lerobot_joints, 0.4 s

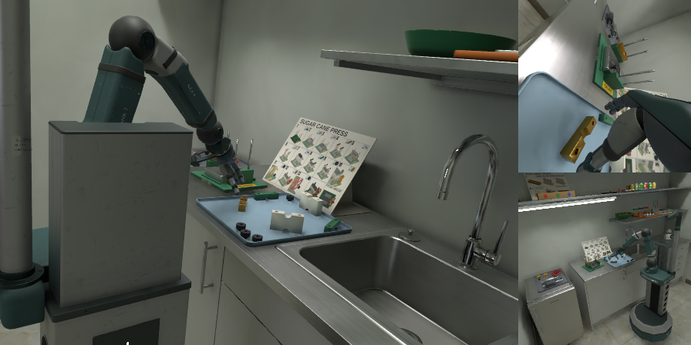R joints 72 8 126 -1 -45, 201 -492 982, -32 -41 -85, 79 -61 0, 96, tips 16 -13 123, 21 106 124, 4 107 125. Torso joints 571. Base. Camera -848 290 1371, 75 -61 -25, -60 -79 12
{"j1.pos": 72.5, "j2.pos": 7.7, "j3.pos": 126.0, "j4.pos": -0.7, "j5.pos": -45.2, "grip.pos": 100, "thumb_x.pos": 15.7, "thumb_y.pos": -12.6, "thumb_z.pos": 122.9, "index_x.pos": 21.2, "index_y.pos": 106.2, "index_z.pos": 124.1, "middle_x.pos": 4.4, "middle_y.pos": 106.6, "middle_z.pos": 125.0, "t1.pos": 571.1, "forward.pos": 0.0, "left.pos": 0.0, "turn_left.pos": 0.0}

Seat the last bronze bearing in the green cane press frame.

{"j1.pos": 73.5, "j2.pos": 12.6, "j3.pos": 126.5, "j4.pos": -6.2, "j5.pos": -45.0, "grip.pos": 100, "thumb_x.pos": 15.6, "thumb_y.pos": -12.8, "thumb_z.pos": 122.9, "index_x.pos": 21.2, "index_y.pos": 106.6, "index_z.pos": 124.2, "middle_x.pos": 4.4, "middle_y.pos": 106.6, "middle_z.pos": 125.0, "t1.pos": 571.1, "forward.pos": -0.1, "left.pos": 0.0, "turn_left.pos": 0.0}
